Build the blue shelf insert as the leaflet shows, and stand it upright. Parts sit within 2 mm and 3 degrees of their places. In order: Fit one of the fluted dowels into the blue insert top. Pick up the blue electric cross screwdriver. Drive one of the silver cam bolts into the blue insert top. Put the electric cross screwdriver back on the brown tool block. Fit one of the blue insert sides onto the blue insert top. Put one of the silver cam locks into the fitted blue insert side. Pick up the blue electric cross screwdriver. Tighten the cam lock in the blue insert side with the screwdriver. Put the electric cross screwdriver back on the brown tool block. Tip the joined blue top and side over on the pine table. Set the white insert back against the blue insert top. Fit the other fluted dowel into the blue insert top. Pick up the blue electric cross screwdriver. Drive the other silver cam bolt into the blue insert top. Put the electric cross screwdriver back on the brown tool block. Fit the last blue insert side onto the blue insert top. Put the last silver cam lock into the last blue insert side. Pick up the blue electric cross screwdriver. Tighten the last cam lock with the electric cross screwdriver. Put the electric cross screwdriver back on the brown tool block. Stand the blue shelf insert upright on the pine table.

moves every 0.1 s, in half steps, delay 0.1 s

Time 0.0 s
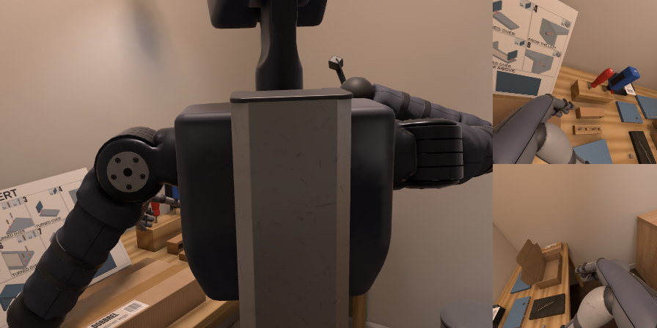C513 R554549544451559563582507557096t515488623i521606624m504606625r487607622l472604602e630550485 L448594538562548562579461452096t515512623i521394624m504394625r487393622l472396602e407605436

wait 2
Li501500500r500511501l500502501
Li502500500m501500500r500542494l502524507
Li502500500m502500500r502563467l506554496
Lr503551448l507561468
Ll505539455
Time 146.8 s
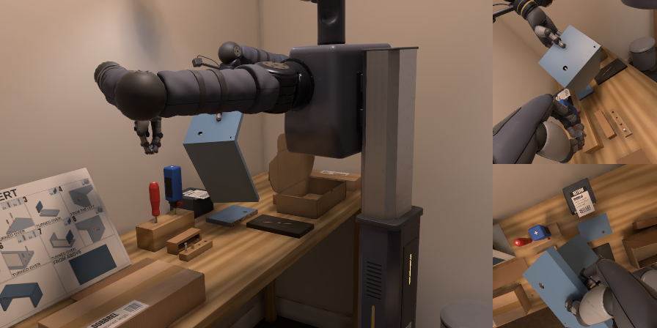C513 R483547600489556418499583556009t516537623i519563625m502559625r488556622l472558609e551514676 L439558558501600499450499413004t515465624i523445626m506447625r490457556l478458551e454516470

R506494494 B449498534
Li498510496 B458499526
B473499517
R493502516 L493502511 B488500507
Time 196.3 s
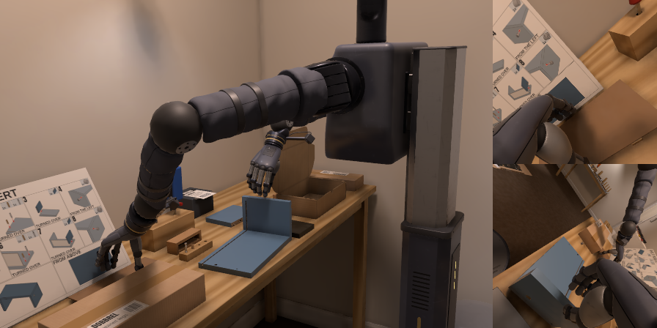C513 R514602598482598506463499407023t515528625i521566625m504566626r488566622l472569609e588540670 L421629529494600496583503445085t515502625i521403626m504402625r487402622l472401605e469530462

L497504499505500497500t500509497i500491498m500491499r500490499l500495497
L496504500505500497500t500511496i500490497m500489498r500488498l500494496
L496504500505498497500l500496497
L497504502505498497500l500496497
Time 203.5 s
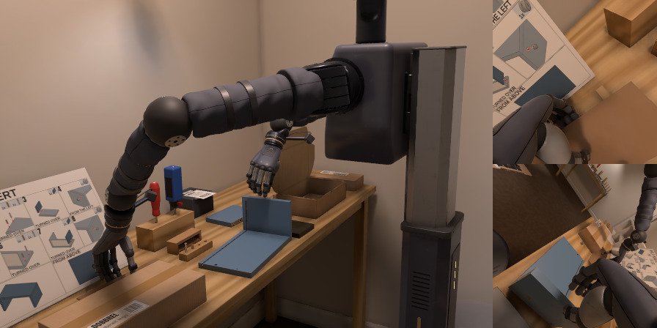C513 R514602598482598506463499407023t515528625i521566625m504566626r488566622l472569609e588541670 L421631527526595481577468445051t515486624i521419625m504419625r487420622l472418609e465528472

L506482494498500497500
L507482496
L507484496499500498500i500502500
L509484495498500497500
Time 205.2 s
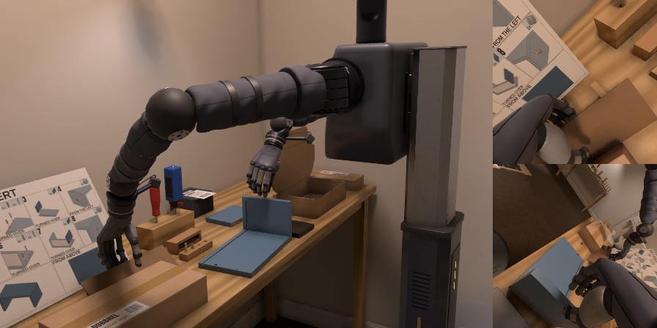C513 R514602598482598506463499407023t515528625i521566625m504566626r488566622l472569609e588541670 L427623523529593478572463441042t515482624i521425625m504425625r487424622l472423609e467524464

L508500498505512497500t500497500i500505500m500505500r500505500l500505500
L508500498505512497500t500497500i500506500m500505500r500505500l500505500
L506500499504512500500t500497500i500506500m500505500r500505500l500505500
L505500497504512500500t499496500i500506500m500505500r500505500l500505500
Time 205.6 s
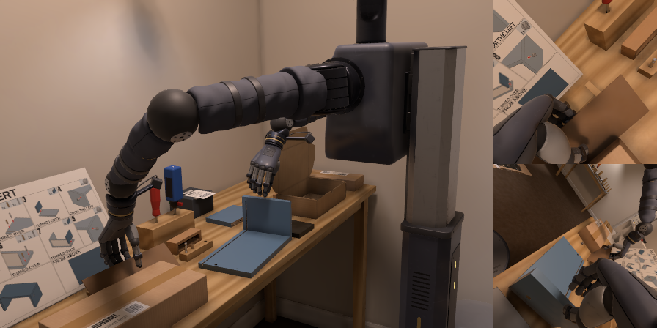C513 R514602598482598506463499407023t515528625i521566625m504566626r488566622l472569609e588541670 L428622523529593479565465433032t516478624i521431626m504431625r487430622l472429609e468524462

L507498496503512498500t499496500i500506500m500505500r500505500l500505500
L507498496503512498500t500496500i500506500m500505500r500505500l500505500
L508500498503512498500t500496500i500507500m500505500r500505500l501505500
L503500498503508498500t500496500i500507499m500505500r500505500l501505500
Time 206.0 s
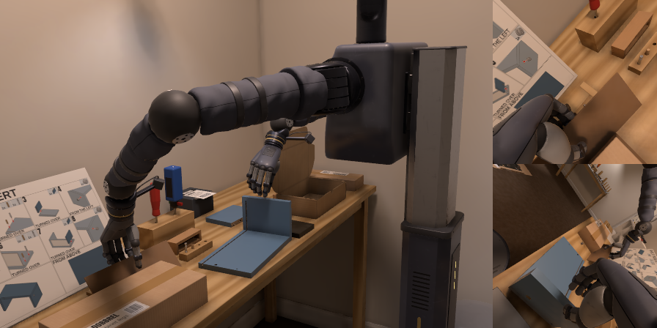C513 R514602598482598506463499407023t515528625i521566625m504566626r488566622l472569609e588541670 L429622522527594479559466426021t515474624i521438626m504438625r487437622l472436609e469525461

L502500499t500496500i500507499m500505500r500505500l500505500
Lt500495500i500506500m500505500r500505500l500505500
Lt500495500i500505500m500505500r500505500l500505500
Lt500495500i500504500m500505500r500505500l500505500
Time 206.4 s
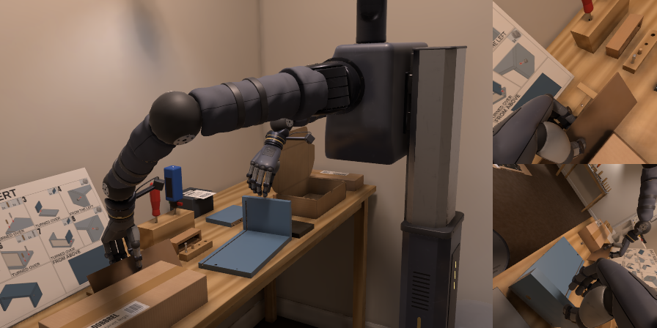C513 R514602598482598506463499407023t515528625i521566625m504566626r488566622l472569609e588541670 L430622522528594480556467424009t515469624i521445626m504444625r487443622l472442609e470525460

Lt500495500m500504500r500505500
R501498502 L500498500t500499499m500500499r500506500l500504500
R499492510500504500500 L498492501t501485495i499510496m500503498r500506500l500505500
R496486521500508500500 L498482504t503471487i498518491m500507496
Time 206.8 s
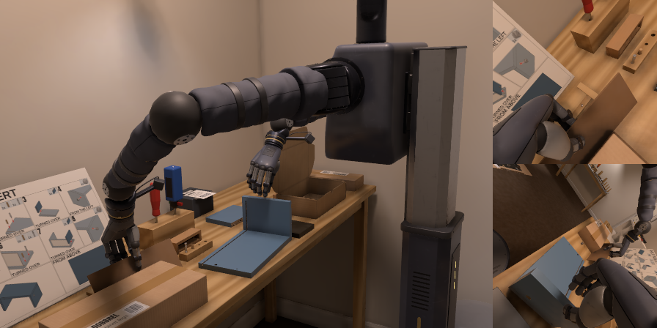C513 R515601598482598506463499407023t515528625i521566625m504566626r488566622l472569609e589540670 L430622522528594480556467424002t515465625i521447626m504449625r487449622l472447609e470525460

R495484526500510500500 L493464508t505462480i497523488m501510495
R495484526500510500500 L495448515499500503500t505465480r502507496e501478495
R496484525500508500500 L510436536498500508500t505465481i497524488m501510495r502508495e501470495
R496484525500508500500 L527432558498500513500i497525487r502508496
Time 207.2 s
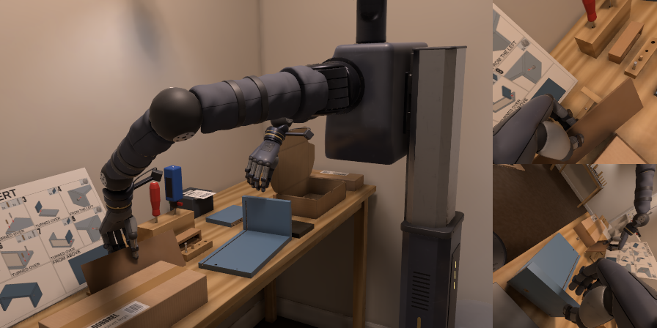C513 R513598603483598507457499410023t515528625i521566625m504566626r488566622l472569609e591538671 L429615523527594479556467424000t516461623i522449626m506450624r487452622l472451609e470523459

R495484526500510500500 L545444569498500517500r501505497
R495484526500510500500 L553460571499500519500r501504498
R495484524500510500500 L564474574502502520500
R494484522500508500500 L573480573506504518500
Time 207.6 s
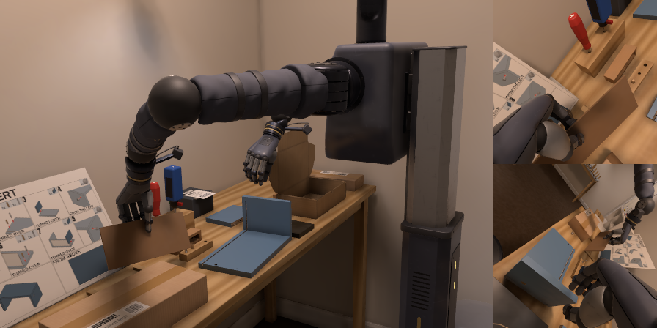C513 R512595609483598508451499413023t515528625i521566625m504566626r488566622l472569609e594536672 L437604537515596478560474424000t516461623i521448626m507451624r488454621l472451609e469518460

R496490514 L580488569509502516500e486500527
R499496505500502500500e503498501 L582492565514500515500e485506530
Re500498500 L582496561517496513500e486516531
L581498559519492512500e484524540
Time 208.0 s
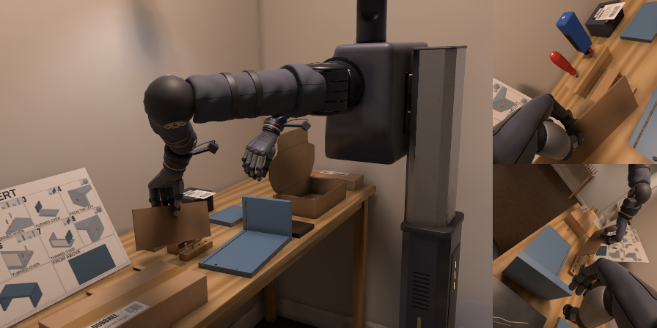C513 R512593612484598509447499415023t515528625i521566625m504566626r488566622l472569609e596535673 L453601552502599484561486422000t516461623i521448626m507451624r488454621l472451609e466519465

L582500561519490512500i497526486m498510494
L586504563519488512500
L588518564519486512500
L581534559518486511500e489568599
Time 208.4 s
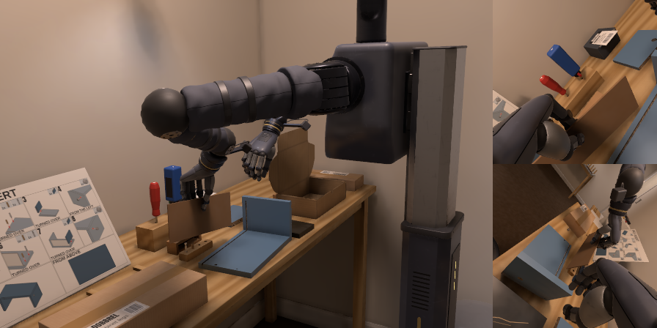C513 R512593612484598509447499415023t515528625i521566625m504566626r488566622l472569609e596535673 L470601566493600498567503426000t516461623i521448626m506451624r488454621l472451609e463526477

L554548538511492507500
L522552515505496504500
L504534502
L499512498
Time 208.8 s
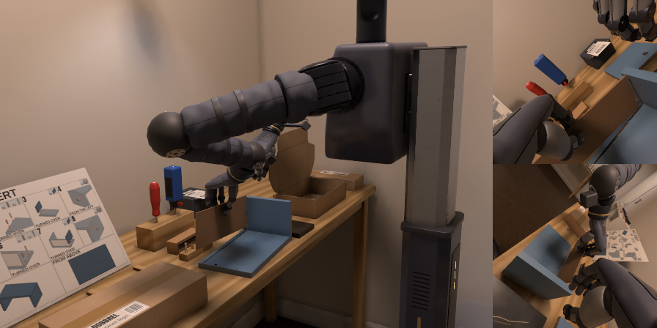C513 R512593612484598509447499415023t515528625i521566625m504566626r488566622l472569609e596535673 L482610575487599506571513431000t516461623i522448626m506451624r488454621l472451609e462539492

hold
hold
hold
hold
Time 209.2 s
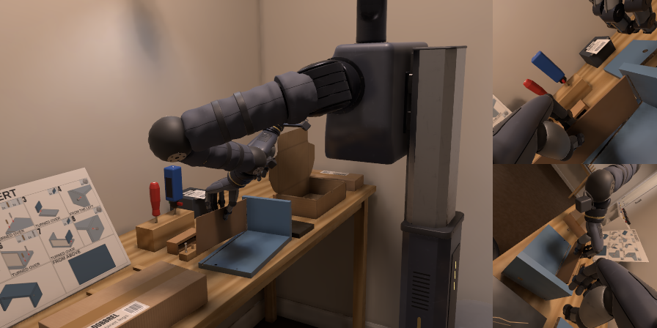C513 R512593612484598509447499415023t515528625i521566625m504566626r488566622l472569609e596535673 L482612575487599506571513431000t516461623i522448626m506451624r488454621l472451609e462540492

L502504499503498498500
L504510500507496496500
L507512500508494493500
L504512500506494494500
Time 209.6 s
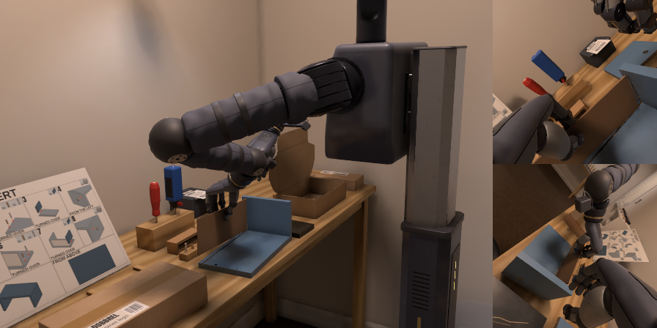C513 R512593612484598509447499415023t515528625i521566625m504566626r488566622l472569609e596535673 L483613575488599508572514432000t516461623i522448626m506451624r488454621l472451609e462541491

L502510499503496498500
L500508500
hold
L499502503t503466482
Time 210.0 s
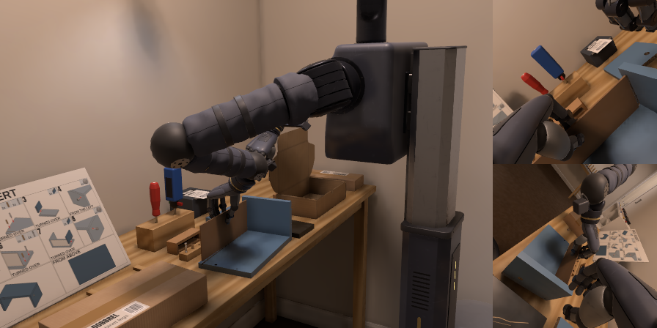C513 R512593612484598509447499415023t515528625i521566625m504566626r488566622l472569609e596535673 L483615575491599511575514435000t516461623i522448626m506451624r488454621l472451609e463543491

L499502503500498500500
hold
L500500500
L499500498500498500500
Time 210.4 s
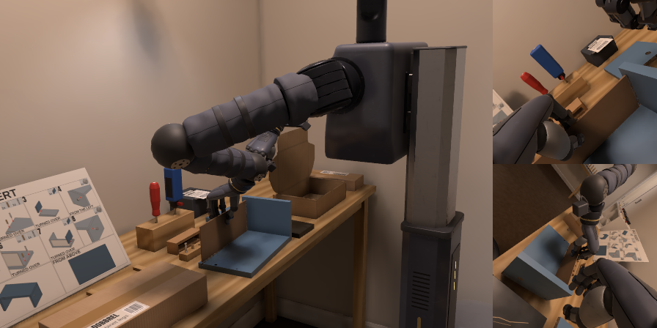C513 R512593612484598509447499415023t515528625i521566625m504566626r488566622l472569609e596535673 L483616575491599510575514436000t516461623i522448626m506451624r488454621l472451609e463544491

hold
L498502501
L498502501
L500500500502498499500
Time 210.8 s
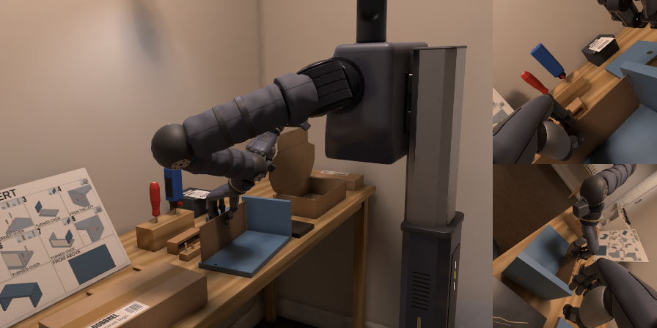C513 R512593612484598509447499415023t515528625i521566625m504566626r488566622l472569609e596535673 L483616575491599510576514436000t516461623i522448626m506451624r488454621l472451609e463544491

L501502497
L501504497502502499500
L501504497t502466482m499511493r501503499
L499504498
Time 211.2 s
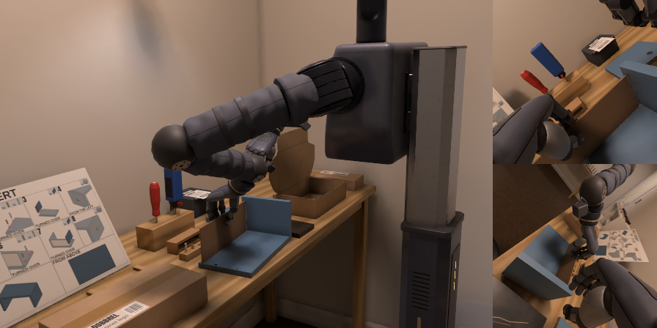C513 R512593612484598509447499415023t515528625i521566625m504566626r488566622l472569609e596535673 L483616575491599512576514436000t516461623i522448626m506451624r488454621l472451609e464545490

L499504498502502499500e500496500
L501504497
L501502497502500499500
L502500499
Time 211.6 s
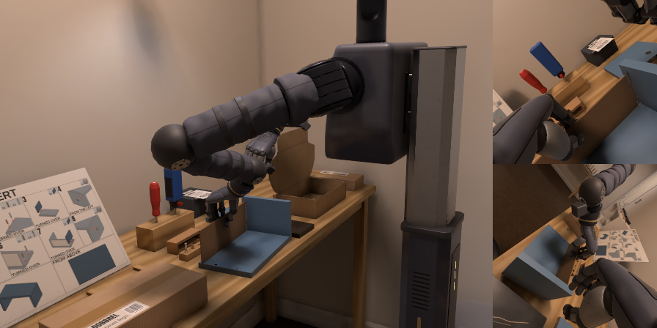C513 R512593612484598509447499415023t515528625i521566625m504566626r488566622l472569609e596535673 L483617575492599513575514436000t516461623i522448626m506451624r488454621l472451609e463544490

hold
hold
L500500504499500498500
L500500507498500497500
L501500506
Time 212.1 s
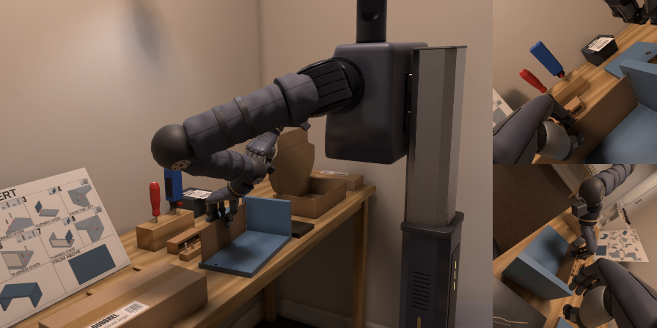C513 R512593612484598509447499415023t515528625i521566625m504566626r488566622l472569609e596535673 L483617575492599513576514436000t516461623i522448626m506451624r488454621l472451609e463544490

L501498506
L501498506499500498500
L500498504498500497500
L502500503500500500500
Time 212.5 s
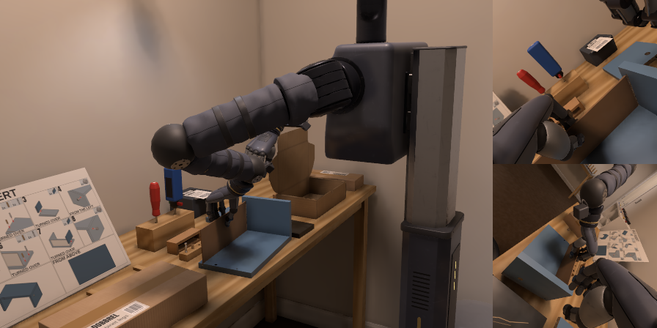C513 R512593612484598509447499415023t515528625i521566625m504566626r488566622l472569609e596535673 L483617576494599511576512436000t516461623i522449626m506451624r488454621l472451609e463544491

L504500502502500503500
L504500500503500505500
L506498499
L503500501
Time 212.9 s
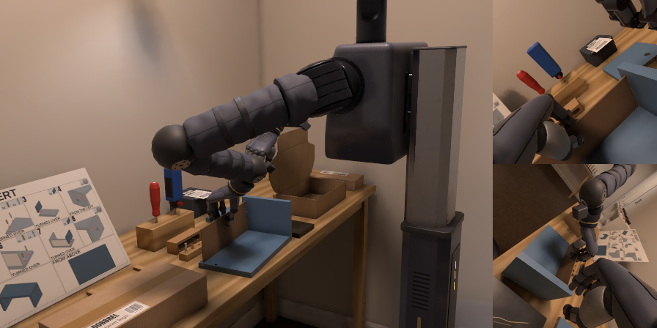C513 R512593612484598509447499415023t515528625i521566625m504566626r488566622l472569609e596535673 L483617577492599512576514436000t516461623i522449626m506451624r488454621l472451609e463545492

L500500504499500498500
L498500504497500495500
L498498504
L501500502500500500500
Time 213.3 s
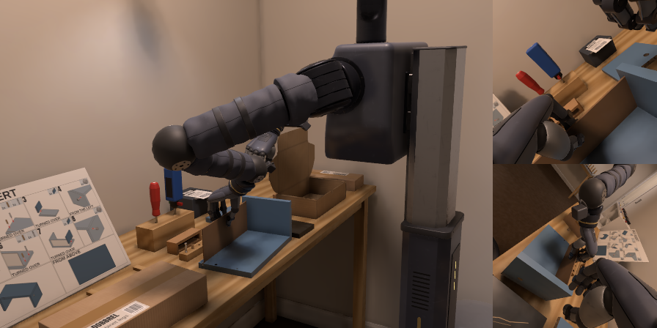C513 R512593612484598509447499415023t515528625i521566625m504566626r488566622l472569609e596535673 L484617578494599512576512436000t516461623i522449626m506451624r488454621l472451609e463545493

L504500502502500503500
L504500502
L503500505
hold
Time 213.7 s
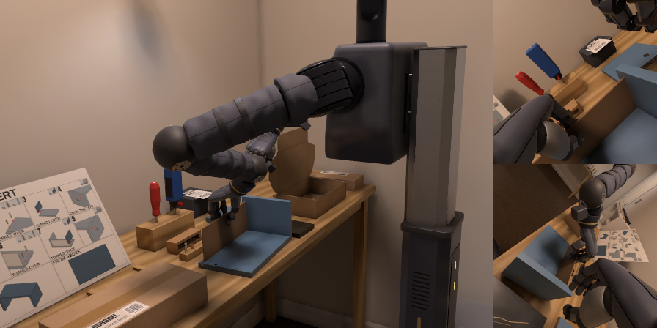C513 R512593612484598509447499415023t515528625i521566625m504566626r488566622l472569609e596535673 L484617578493599512576513436000t516461623i522449626m506451624r488454621l472451609e463545493

hold
hold
Lt501482493i498514494m499506496r500502499
Lt499500500i500501500m500501500r500501500
Lt500501500i500499500m500498500r500498500l500498500
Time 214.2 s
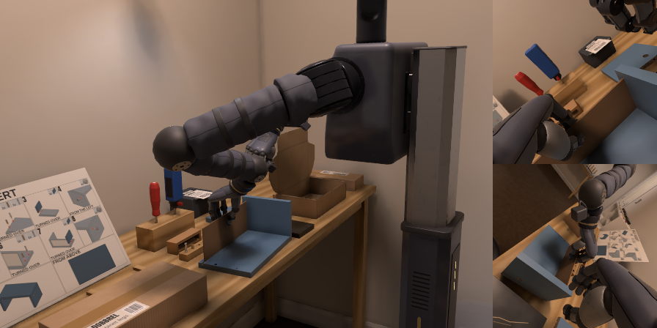C513 R512593612484598509447499415023t515528625i521566625m504566626r488566622l472569609e596535673 L484617579493599512576513436000t516462623i521448626m506451624r488454621l472451609e463546494

Lt500502500i501497500m501497500r500497500l500497500
Lt500503499i500495500m501496500r500495500l499496500
Lt500507500i500488500m501490501r500490500l499488501
Lt499515500i501479498m499486501r500481500l500480500
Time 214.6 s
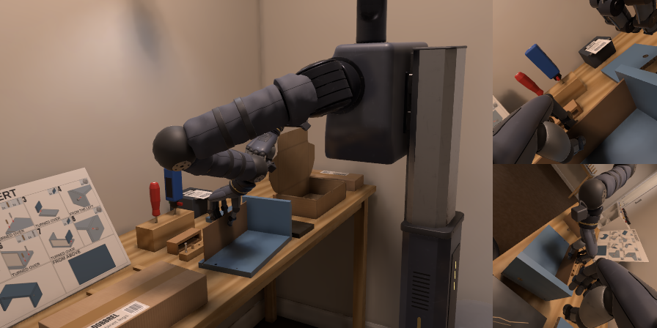C513 R512593612484598509447499415023t515528625i521566625m504566626r488566622l472569609e596535673 L484617579493599512576513436004t516466623i521447626m507447624r488450622l472448609e463546494

Lt499511501i500484498m499486501r500483501
Lt499504501i500492499m498491501r500488500
Lm498495500l501496500
Lt500498500
